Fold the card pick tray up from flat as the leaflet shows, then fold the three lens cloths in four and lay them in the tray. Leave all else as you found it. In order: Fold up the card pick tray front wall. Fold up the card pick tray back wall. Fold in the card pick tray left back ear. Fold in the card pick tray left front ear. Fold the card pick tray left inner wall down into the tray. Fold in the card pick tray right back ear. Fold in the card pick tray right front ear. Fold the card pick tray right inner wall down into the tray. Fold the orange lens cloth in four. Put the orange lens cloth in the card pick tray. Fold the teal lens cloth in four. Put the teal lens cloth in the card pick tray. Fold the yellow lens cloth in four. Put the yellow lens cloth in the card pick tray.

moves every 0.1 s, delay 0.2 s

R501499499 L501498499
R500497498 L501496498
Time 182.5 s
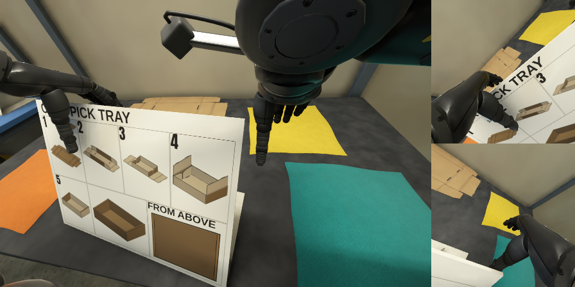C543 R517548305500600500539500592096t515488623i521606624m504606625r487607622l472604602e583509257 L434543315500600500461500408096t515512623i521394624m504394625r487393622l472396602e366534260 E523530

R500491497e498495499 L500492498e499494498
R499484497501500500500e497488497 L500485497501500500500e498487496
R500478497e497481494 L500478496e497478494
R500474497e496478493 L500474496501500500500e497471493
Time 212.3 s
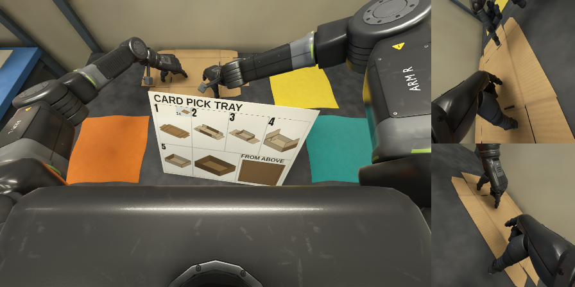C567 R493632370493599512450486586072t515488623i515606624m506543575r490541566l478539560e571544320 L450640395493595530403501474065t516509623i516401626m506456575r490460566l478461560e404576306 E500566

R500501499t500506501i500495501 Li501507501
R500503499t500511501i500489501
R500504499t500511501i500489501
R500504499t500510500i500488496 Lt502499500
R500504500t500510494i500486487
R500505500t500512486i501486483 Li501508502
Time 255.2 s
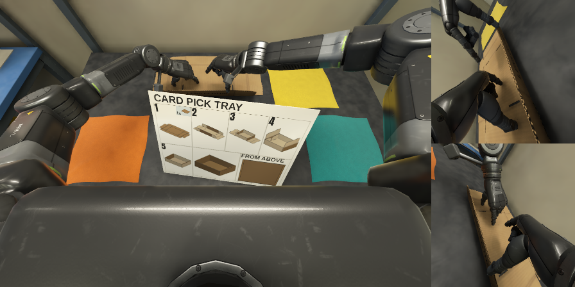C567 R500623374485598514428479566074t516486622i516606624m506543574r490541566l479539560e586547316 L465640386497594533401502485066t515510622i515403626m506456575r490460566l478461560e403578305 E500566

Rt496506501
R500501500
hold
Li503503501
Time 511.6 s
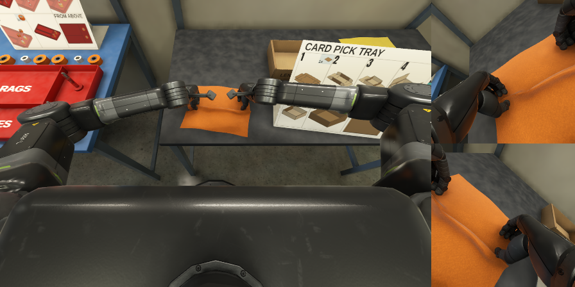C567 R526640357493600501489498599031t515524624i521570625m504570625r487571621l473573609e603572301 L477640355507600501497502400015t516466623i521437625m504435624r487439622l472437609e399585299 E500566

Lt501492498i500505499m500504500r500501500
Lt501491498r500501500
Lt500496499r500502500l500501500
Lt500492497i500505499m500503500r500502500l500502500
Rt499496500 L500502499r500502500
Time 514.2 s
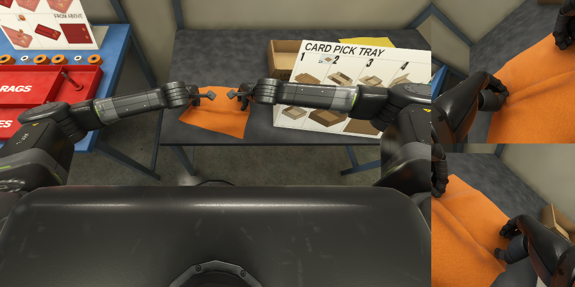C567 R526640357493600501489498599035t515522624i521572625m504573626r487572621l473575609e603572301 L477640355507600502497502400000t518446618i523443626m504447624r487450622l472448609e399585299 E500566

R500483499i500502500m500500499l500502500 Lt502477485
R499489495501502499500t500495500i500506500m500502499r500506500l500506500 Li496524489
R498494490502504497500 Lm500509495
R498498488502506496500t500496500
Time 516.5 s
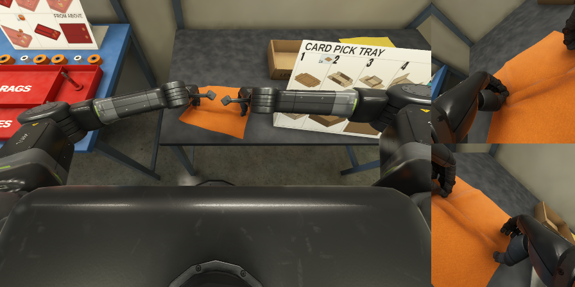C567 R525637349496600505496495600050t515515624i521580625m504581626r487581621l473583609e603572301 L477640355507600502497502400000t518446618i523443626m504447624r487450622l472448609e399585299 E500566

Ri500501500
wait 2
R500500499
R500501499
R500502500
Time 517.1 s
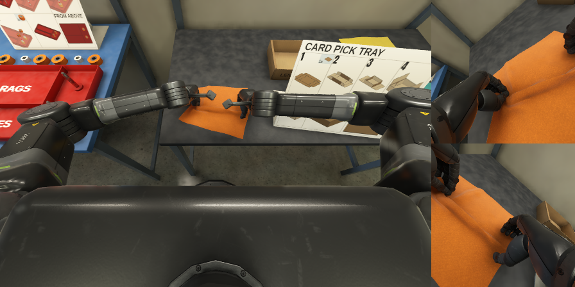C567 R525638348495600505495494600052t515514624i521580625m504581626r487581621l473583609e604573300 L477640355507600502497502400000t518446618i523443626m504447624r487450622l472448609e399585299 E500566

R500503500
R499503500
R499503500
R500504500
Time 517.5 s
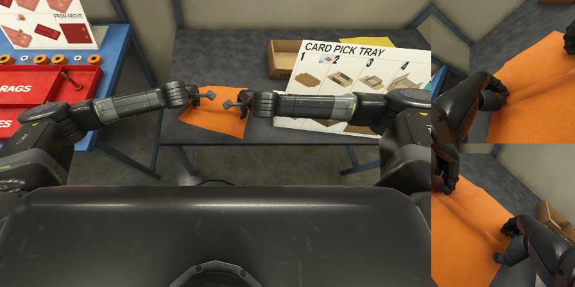C567 R525639348495600505495494600052t515514624i521580625m504581626r487581621l473583609e604574300 L477640355507600502497502400000t518446618i523443626m504447624r487450622l472448609e399585299 E500566

R500503499t501500500
Rt501503500i500499500m500499500r500495500l499496500
Rt502512499i500494499m500497499r500494500l499494500
Rt501501500i500499500m500499500r500496500l500497500
Rt501514498i500493499m500495499r500496500l500496500
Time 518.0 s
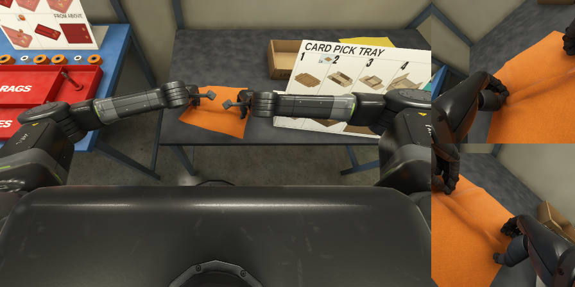C567 R525639349495600505495495600052t514513624i521580625m504581626r487580621l473582610e603574300 L477640355507600502497502400000t518446618i523443626m504447624r487450622l472448609e399585299 E500566

Rt500499500i500500501m500498500r500501500l500501500
Rt501508499i500495500m500498500r500497500l500496500
Rt501514498i500492499m500496500r500496500l500496500
Rt500499501i500499500m500500501r500498500l500498500
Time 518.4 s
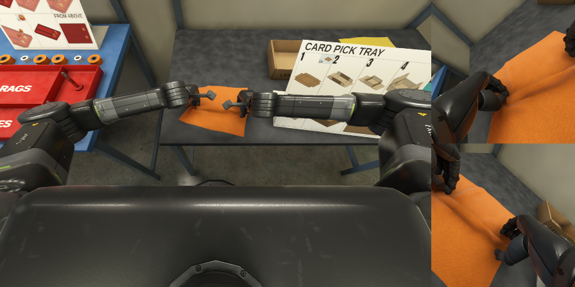C567 R525640348495600505495495600038t515523623i521574625m504576625r487575621l472577610e603574300 L477640355507600502497502400000t518446618i523443626m504447624r487450622l472448609e399585299 E500566

R500502500t500505500i500496500m500496500r500496500l500496500
Rt499490502i500503501m500498500r500501500l500501500
R500503499t499494502i500501500m500499500r500498500l500498500
Ri500501500m500497500r501500500
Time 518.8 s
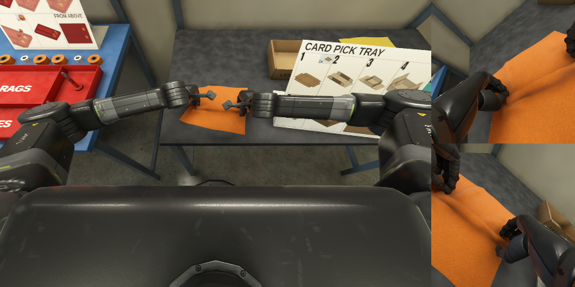C567 R525640349494600505495494600029t516529623i521571625m504575625r487572621l472574610e603574300 L477640355507600502497502400000t518446618i523443626m504447624r487450622l472448609e399585299 E500566

Rt499497501i500497500m500496500r500497500l500497500
R501503498t500505499i500495499m500498499r500496500l500496500
Rt500497501i500499500m500498500r500498500l500499500
Rt500504499i500497499m500498499r500496500l500496500
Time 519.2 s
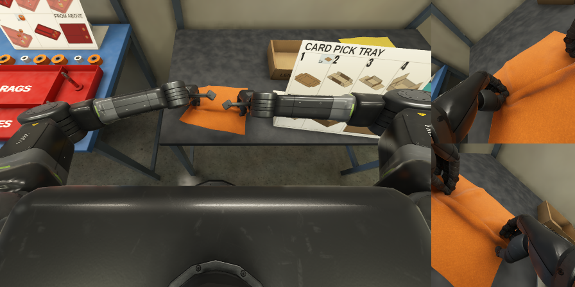C567 R525640349494600505495494600028t515528624i521571625m504571625r488570621l473572610e603574300 L477640355507600502497502400000t518446618i523443626m504447624r487450622l472448609e399585299 E500566

Rt501514496i500493498m500495499
Rt499498501i500498500m500497500r500499500l500499500
Rt500507499i500497500m500498500r500498500l500498500
Rt501514495i499492498m500495499r500497500l500497500
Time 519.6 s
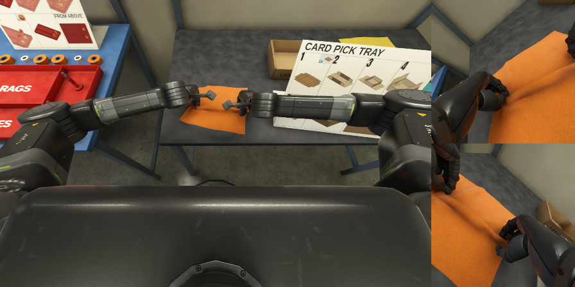C567 R525640348494600505495495600018t516533622i521566624m504568624r488566621l473568610e603574300 L477640355507600502497502400000t518446618i523443626m504447624r487450622l472448609e399585299 E500566

R500502499
R500502499t501506498i500495499m500497500r500497500l500497500
R499502499t500497502i500500501r500497500l500497500
Rt500495503i500501501m500501502
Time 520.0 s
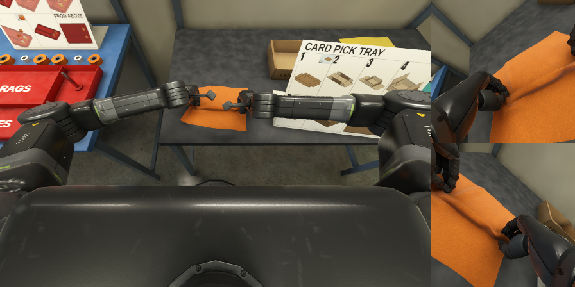C567 R525640349495600505495494600001t516545619i520559623m504562623r488563621l473565610e603575300 L477640355507600502497502400000t518446618i523443626m504447624r487450622l472448609e399585299 E500566

Rt499494503r500498500l500498500
R500503499t499494502r500498500l500498500
Ri501502501r500499500
R500503499t499492502i501502501m500502501r500502500l500502500
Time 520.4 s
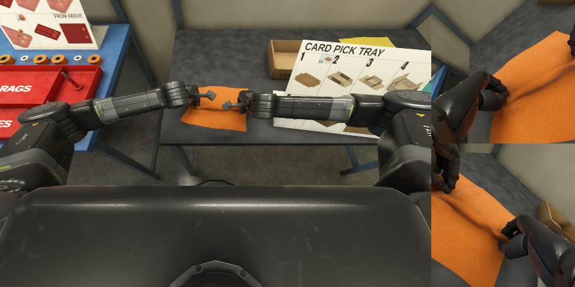C567 R525640349495600506495494600004t516542622i520560624m504561624r488560621l473562610e603575300 L477640355507600502497502400000t518446618i523443626m504447624r487450622l472448609e399585299 E500566

Rt499491503m500502502r500503500
Rt499491503r500503500l500503500
R500503498t499493502i500502500m500502501r500499500l500499500
R501503498t501506499i499495499m500499500r500496500l500496500
Rt502517493i499489496m500496498
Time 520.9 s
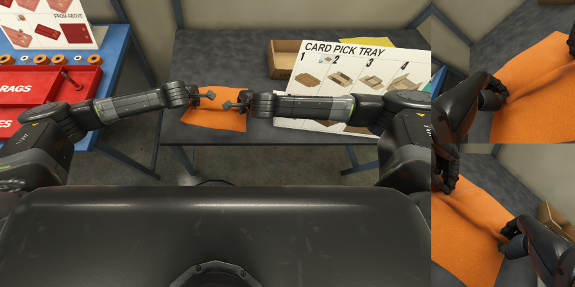C567 R525640349494600506495494600008t515539622i521562625m504561625r488562621l473564610e603575300 L477640355507600502497502400000t518445618i523443626m504447624r487450622l472448609e399585299 E500566

Rt503523489i499485495m500493497
R500502499t504527484i499484493m500492497r500498500
Rt504528484i499483493l500499500
R500502499t504528483i500482492m501492497
Rt505529483i501481492m501491497r500499500l500499500
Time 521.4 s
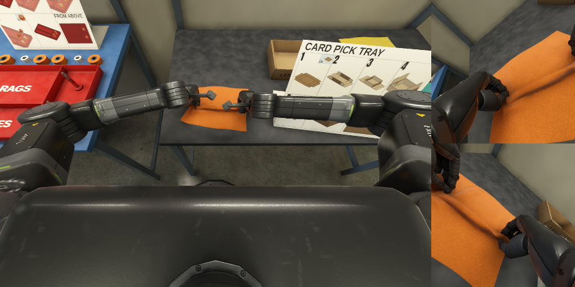C567 R525640349495600506495494600000t515545621i519558624m504559623r488557621l473560610e603575300 L477640355507600502497502400000t518446618i523443626m504447624r487450622l472448609e399585299 E500566

R500503499i501480492l500499500
Rr500499500l500499500
Rt504530482r500499500l500498500
R500503499m500490496r500498500
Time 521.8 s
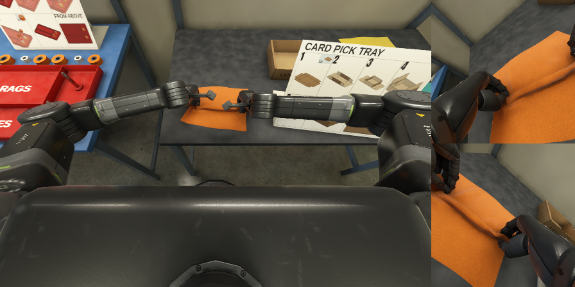C567 R525640349495600506495494600000t517545621i523558624m504559624r488556621l473558610e603575300 L477640355507600502497502400000t518445618i523443626m504447624r487450622l472448609e399585299 E500566

Ri495481492
hold
hold
Rm501489496l500499500
Rm501490497
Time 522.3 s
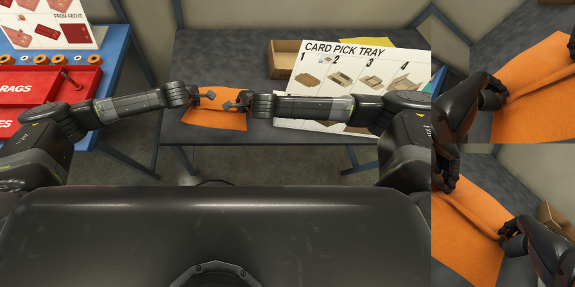C567 R525640349495600506495494600000t516547620i527555624m504559623r488554622l473557610e603575300 L477640355507600502497502400000t518445618i523443626m504447624r487450622l472448609e399585299 E500566

hold
Rr500499500
Rt505528482m500490496
R500501498 L499501500
R500499498 L499499500
R500496499 L499496500
R501493499 L499493500i496525488
R501490500t505528483l500499500 L499490500
R501487502500499500500i492483492 L499487499
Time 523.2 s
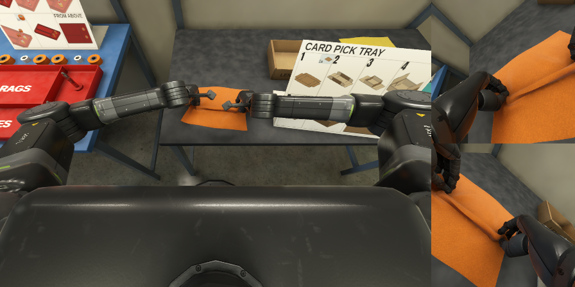C567 R525640348495600505495494600000t516548620i527555624m504557624r488553621l473556610e603575300 L477639355507600501497501400000t518445618i523442626m504447624r487450622l472448609e399585299 E500566

R500485504499498500500m500490496 L499486499501501500500
R501484505499498501500i495480491r500499500 L499485500
R501484505499498501500i502478490m501489496 L499485500
R501484505t508528483 L499484500500501500500
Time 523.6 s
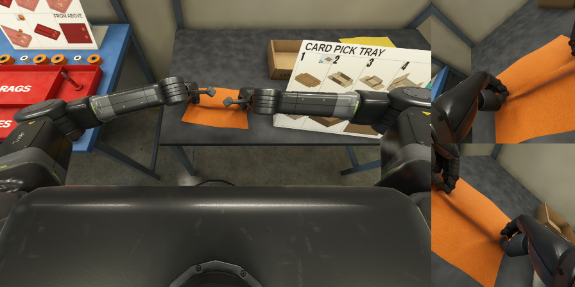C567 R525636349494600505493495600000t512549620i518558625m503558624r488553621l473555610e604573300 L477635355507600502496502400000t518445618i523442626m504447624r487450622l472448609e399583299 E500566

R501483505499499500500t507528482m501488495l499499500 L499484500
R501484505499499500500i500477490 L499484500501501500500
R501483505499498501500e503487502 L499485500501501501500
R501483505 L499485500
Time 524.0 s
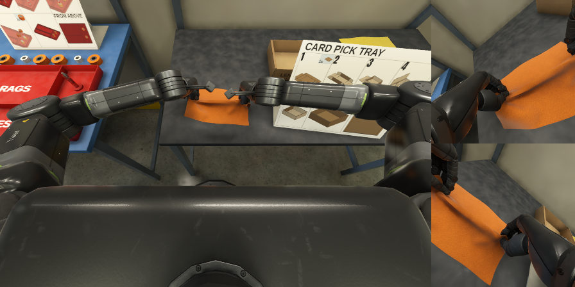C567 R525630351494600503491496600000t513549620i519558625m503557625r488552621l473555610e605569300 L477630355507600502495502400000t518445618i523442626m504447624r487450622l472448609e398581300 E500566

R502484505t507529482r500499500 L499485500500501500500e498490503
R501484504500499500500i499477489l500499500 L499484500
R501483503 L499483500
R501483502 L499483500
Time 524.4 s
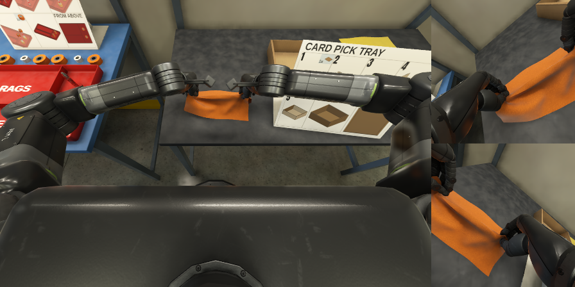C567 R525624353493600502490497599000t513549620i521557625m503557625r488552621l472554610e606565301 L477624355507600502494503400000t518445618i523442626m504447624r487450622l472448609e397578301 E500566

R501483502 L499482500
R501482502 L499483500
R501482502 L499483500
R501482502 L498483500
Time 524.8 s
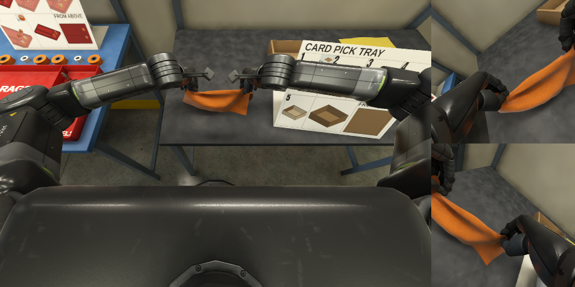C567 R525618355493600502489497599000t513549620i521557625m503557625r488551621l472553610e606562301 L477618356507600503493503400000t518445618i523442626m504447624r487450622l472448609e397575302 E500566

R501483502 L499482500
R501483502 L499483500
R501483502 L499483500
R501482502 L499483500
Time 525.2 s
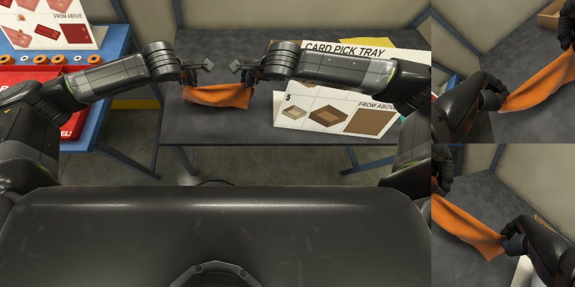C567 R525612356493600502489497599000t513549620i521557625m503557625r488551621l472553610e606559302 L477612356507600503493503400000t518445618i523442626m504447624r487450622l472448609e397573303 E500566

R501484502e499490502 L499485500
R501490501e500493501 L499490500
Re499496501
hold
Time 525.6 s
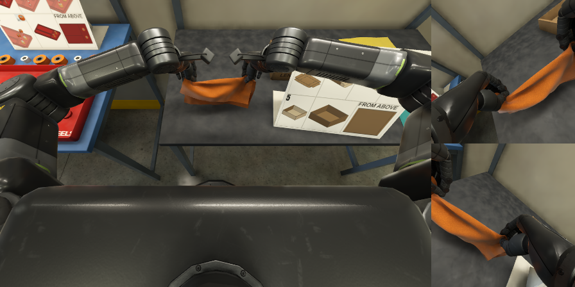C567 R525606357493600502489497599000t513549620i521557625m503557625r488551621l472553610e606556302 L477606356507600502493503400000t518445618i523442626m504447624r487450622l472448609e397570304 E500566

hold
hold
R500501504 L499502505
R500503510 L499505512501500501500e502498502
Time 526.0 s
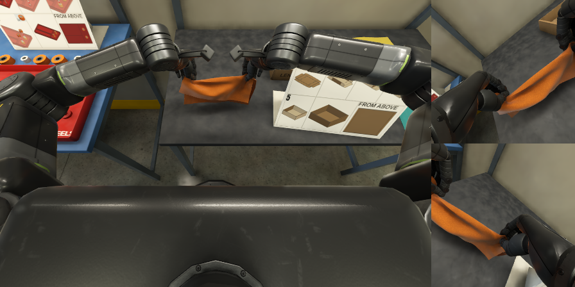C567 R526605357493600502489497599000t513549620i521557625m503557625r488551621l472553610e606555303 L477605356507600502493503400000t518445618i523442626m504447624r487450622l472448609e397570304 E500566

R500507514500501500500 L499509516
R501511514 L499511515
R501514509 L499513509
R501515503 L499514503
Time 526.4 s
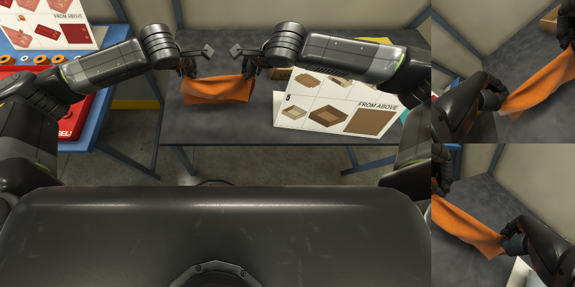C567 R525606360493600502489497599000t513549620i521557625m503557625r488551621l472553610e605556304 L477607360507600503493504400000t518445618i523442626m504447624r487450622l472448609e398569305 E500566

R500515497 L499516497
R500517493 L499518492
R500518489 L499519489
R501519487 L499520487
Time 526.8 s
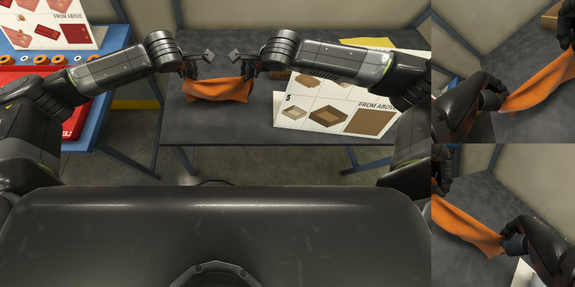C567 R525612362493600502489497599000t513549620i521557625m503557625r488551621l472553610e604559304 L477612363507600503493504400000t518445618i523442626m504447624r487450622l472448609e399572305 E500566

R501519485 L499519485
R501520483e504509495 L499520483
R501520481e504508495 L499520481
R501519480 L499520480
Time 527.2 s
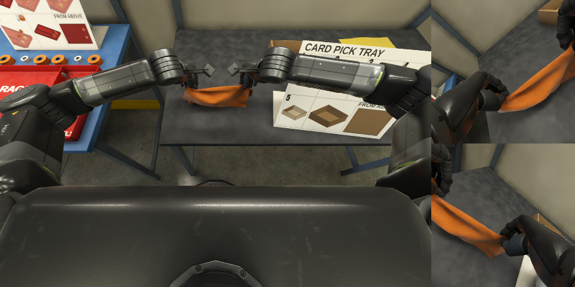C567 R525619358493600502489497599000t513549620i521557625m503557625r488551621l472553610e605563302 L477619358507600503493504400000t518445618i523442626m504447624r487450622l472448609e398576302 E500566

R501519478 L499519478e495509491
R501518477 L499519477e495508491
R500518476 L499518476
R500517475 L499517476
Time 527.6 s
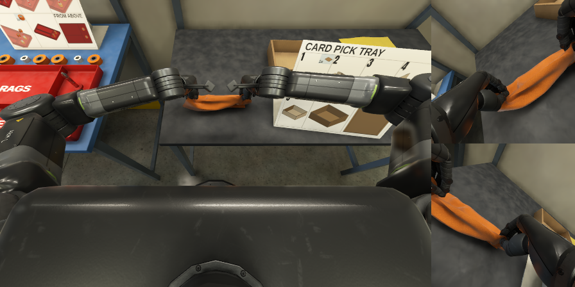C567 R525626351493600502489497599000t513549620i521557625m503557625r488551621l472553610e606566300 L477626351507600503493504400000t518445618i523442626m504447624r487451622l472448609e396580299 E500566

R501516475 L499517474
R501515474 L499515474
R501513474 L499513474
R501512474 L499512475
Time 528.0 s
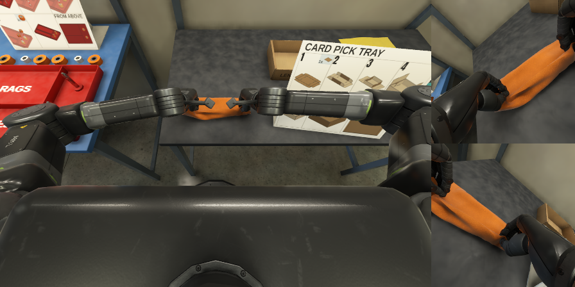C567 R525633342493600502489497599000t513549620i521557625m503557625r488551621l472553610e607571298 L477633343507600503493504400000t518445618i523442626m504447624r487450622l472448609e395584296 E500566

R501509478 L499509478
R501506482 L499506482e497503495
R500503489 L499504489
hold
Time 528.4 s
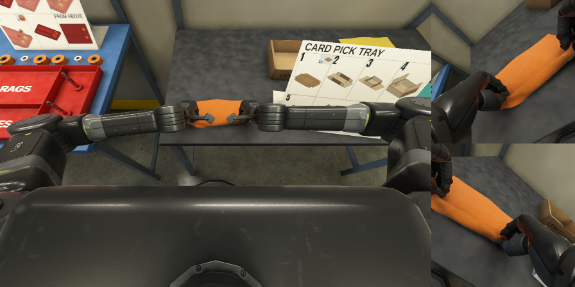C567 R525638334493600502489497599000t513549620i521557625m503557625r488551621l472553610e609575295 L477638334507600503493504400000t518445618i523442626m504447624r487451622l472448609e394588292 E500566

hold
L499500499
hold
R501500499498500500500t507526484i499479490m502489495l500501500 L499499499497500500500t502481487i496523489m501508496r500499500
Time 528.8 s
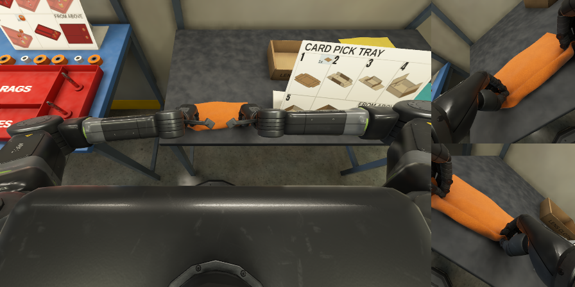C567 R525638331493600502489497599000t513549620i521557625m503557625r488551621l472553610e609576294 L477639331507600503493504400000t518445618i523442626m504447624r487451622l472448609e393588291 E500566

R501501499493500499500t504512494i499487495m502494497r500503500l500503500e499493505 L499499498492500500500t500494497i497514494m501503498r500496500l500497500
R501501498492500499500t502492502i500499499m501501500r500508500l501506500 L499499498491500500500t498514504i498502498m500495500r500492500l500492500
R501500497t502485504i500503500m500503500r500509500l500507500 L500499497t497521506i497498499m500493501r500492500
R501499495t502482504i500504500m500505500r500508500l499508500 L500499496t496524506i499499499m500492501r500492500l501494500
R500498494t501484502i500506500m500506500r500506500l500507500 L500498494t496526505i499495500m500491501r500492500l500493500
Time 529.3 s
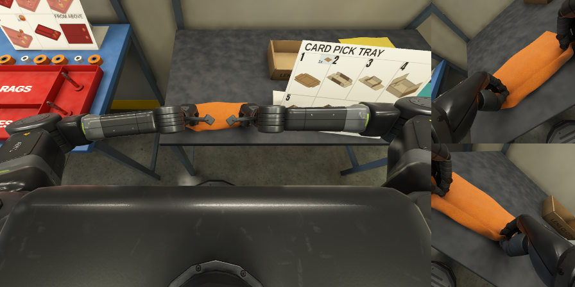C567 R525639331493600496489503599000t513547621i521558626m504557625r488554621l472556610e608574295 L477639331507600496493496400000t518446618i523441626m504447624r488447621l472445609e393587293 E500566

R499498493t500493500i500504500l500505500 L500498493t499510501m500495500l500493500
R499499493t500496500i500505500m500505500r500505500l500506500 L500499493t500505500i500494500m500495500r500494500l500493500
R500499493t500498500i500504500m500504500r500504500 L500499493t501500500i500495500m500497500r500495500l500495500
R500499492t500496500i500505500m500505500r500506500l500506500 L500500493t501503500i500495500m500495500r500495500l500495500
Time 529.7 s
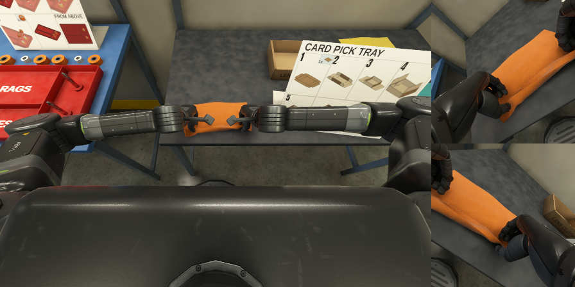C567 R526639329493600495489505599019t515529624i521563625m504563625r488563621l473565610e609574295 L476638329507600494493495400022t514474625i521437625m504436625r487437621l472436609e393587292 E500566

R500499491t500496500i500504500m500505500 L500499491i500495500m500496500r500495500l500495500
R500500490t500495500i500505500m500505500r500505500l500505500 L500499490t500504500i500495500m500495500r500495500l500495500
R500500489t500495500i500504500m500504500r500504500l500504500 L500499488t500504500l500496500
R500499488t500495500i500504500m500504500r500504500l500504500 L500500488t500505500i500496500m500496500r500496500l500496500
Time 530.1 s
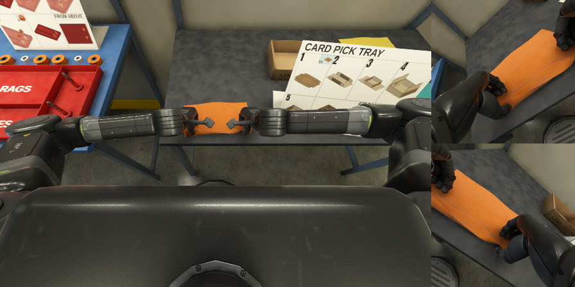C567 R526638326494600495489505599028t515525624i521569625m504569625r488569621l472571610e609575294 L477638326507600495493495400029t515475624i521431625m504431625r487431621l472429609e393587291 E500566

R500498487t500495500i500504500m500504500r500504500l500504500 L500499487t500505500i500496500m500496500r500496500l500496500
R500498487i500504500m500504500r500504500l500504500e501499500 L500499487t500504500i500496500m500496500r500496500l500496500
R500497487 L500496487
R499493488r500501500 L500493488e499498501
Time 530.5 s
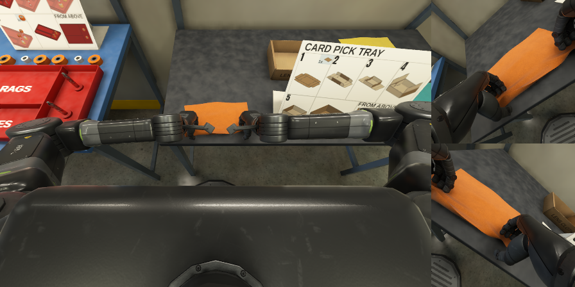C567 R526638322493600495489505599039t515520624i521574625m504574625r487574621l472576610e610576293 L477638322507600495493495400039t515480624i521426625m504426625r487425622l472424609e392589290 E500566

R499485491 L500485491
R499475495 L500475495
R500467502 L500467501
R500462508 L500462509
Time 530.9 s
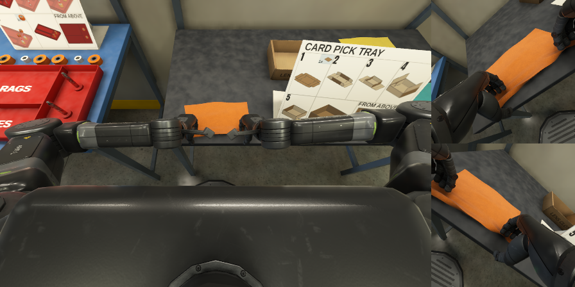C567 R526636317493600495489505599044t515518624i521576625m504576625r487577621l472579610e610575293 L477636317507600495493495400044t515482624i521424625m504424625r487423622l472421609e392588290 E500566

R500468510 L500469510
R500482507 L500482507
hold
hold
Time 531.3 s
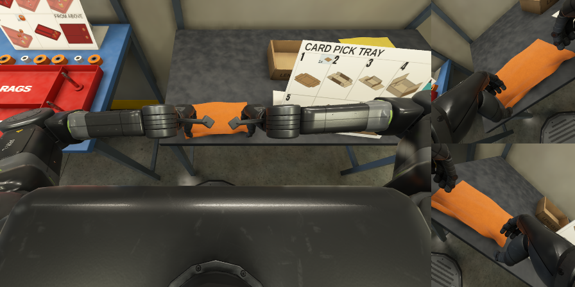C567 R526623319493600495489504599044t515518624i521576625m504577625r487577621l472579610e611569295 L477623320507600495493495400044t515482624i521424625m504424625r487423622l472421609e393584294 E500566

L500499499
R500500502t500503500i500498500m500498500r500497500l500499500 L499500502t500496500i500502500m500502500r500503500l500502500
R500502518501500500500t500505500m500499500r500496500l500496500e499496503 L497502516502499500500t501494499m500501500r500504500l500504500e497495501
R500505536503500500500t501518497i500491499m500496499e497496505 L494505532504497500500t501481496i499509499m500504499e496494501
R500507549505500500500t500501500i500499500m500500501e495497506 L491508543505496500500t500499500i499500500m501500500e497495500
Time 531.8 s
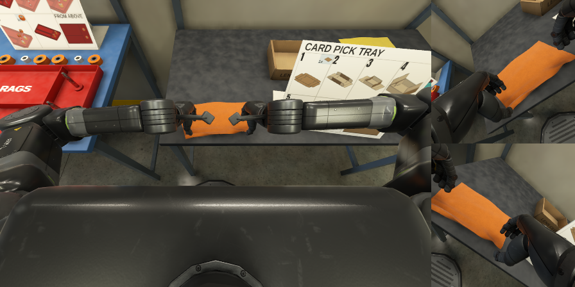C567 R526622320494600495489505599043t515518624i521576625m504576625r487576621l472579610e611568295 L477622320507600494493495400043t515482624i521424625m504424625r487424622l472422609e393583295 E500566

R500508551506500501500t501513497i500492499m500495499e494500506 L491509545505496500500t501488498i500507499m500504500e498497500
R499507551506500501500t499492502i500502501m500499501 L491508545505497500500t499509502i500498501m500501501
R500509548505500501500 L492509542505497499500
R500520538 L495519534504498499500
